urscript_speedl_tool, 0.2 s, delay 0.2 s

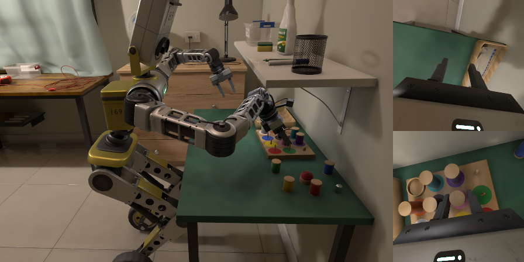R 333 452 883, 57 82 -1, -1 0 -100, 39. L 158 382 1306, 42 91 -3, 90 -42 -6, 49. Base. Camera 1212, -1 42 91, 100 3 0

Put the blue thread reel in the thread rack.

speedl(in_tool([0.003, 0.000, -0.010, 0.00, 0.00, 0.00]), a=5) # right
rq_move(164) # right
speedl(in_tool([0.000, 0.000, 0.000, 0.00, 0.00, 0.00]), a=5) # left
rq_move(141) # left
set_base([0.000, 0.000, 0.00])
